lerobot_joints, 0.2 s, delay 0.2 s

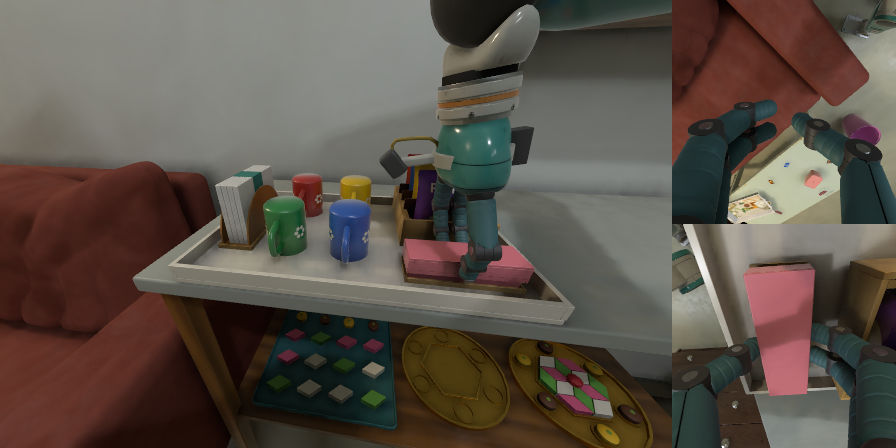R joints 86 74 -72 134 82 -91 107, 347 -235 41, -6 -17 -98, 90 -45 2, 37, tips 0 -27 145, 12 27 146, -12 28 146. L joints 64 101 -28 111 104 -97 48, 419 401 206, 1 0 -100, -97 -24 -1, 13, tips 0 16 146, 12 -14 147, -12 -14 147. Torso joints 417. Base. Head -18 28. Camera 187 -28 195, 84 -27 -47, -31 -95 0
{"right_j1.pos": 85.7, "right_j2.pos": 73.6, "right_j3.pos": -72.2, "right_j4.pos": 133.8, "right_j5.pos": 81.9, "right_j6.pos": -90.9, "right_j7.pos": 107.2, "right_grip.pos": 30, "right_thumb_x.pos": 0.0, "right_thumb_y.pos": -26.8, "right_thumb_z.pos": 145.2, "right_index_x.pos": 11.5, "right_index_y.pos": 27.4, "right_index_z.pos": 146.4, "right_middle_x.pos": -11.5, "right_middle_y.pos": 27.7, "right_middle_z.pos": 146.4, "left_j1.pos": 64.3, "left_j2.pos": 100.5, "left_j3.pos": -28.1, "left_j4.pos": 111.4, "left_j5.pos": 104.1, "left_j6.pos": -96.7, "left_j7.pos": 48.4, "left_grip.pos": 10, "left_thumb_x.pos": 0.0, "left_thumb_y.pos": 15.6, "left_thumb_z.pos": 145.6, "left_index_x.pos": 11.5, "left_index_y.pos": -14.3, "left_index_z.pos": 147.0, "left_middle_x.pos": -11.5, "left_middle_y.pos": -14.1, "left_middle_z.pos": 146.6, "t1.pos": 416.7, "forward.pos": 0.0, "left.pos": 0.0, "turn_left.pos": 0.0, "pan.pos": -18.1, "tilt.pos": 28.0}

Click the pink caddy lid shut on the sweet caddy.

{"right_j1.pos": 84.4, "right_j2.pos": 73.1, "right_j3.pos": -73.0, "right_j4.pos": 133.0, "right_j5.pos": 80.0, "right_j6.pos": -90.0, "right_j7.pos": 106.8, "right_grip.pos": 17, "right_thumb_x.pos": 0.0, "right_thumb_y.pos": 9.3, "right_thumb_z.pos": 127.1, "right_index_x.pos": 11.5, "right_index_y.pos": -2.6, "right_index_z.pos": 135.4, "right_middle_x.pos": -11.5, "right_middle_y.pos": -2.3, "right_middle_z.pos": 135.4, "left_j1.pos": 64.7, "left_j2.pos": 100.1, "left_j3.pos": -28.1, "left_j4.pos": 111.2, "left_j5.pos": 103.9, "left_j6.pos": -97.1, "left_j7.pos": 48.6, "left_grip.pos": 10, "left_thumb_x.pos": 0.0, "left_thumb_y.pos": 15.7, "left_thumb_z.pos": 145.6, "left_index_x.pos": 11.5, "left_index_y.pos": -14.4, "left_index_z.pos": 147.0, "left_middle_x.pos": -11.5, "left_middle_y.pos": -14.2, "left_middle_z.pos": 146.5, "t1.pos": 416.2, "forward.pos": 0.0, "left.pos": 0.1, "turn_left.pos": 0.0, "pan.pos": -18.1, "tilt.pos": 28.0}
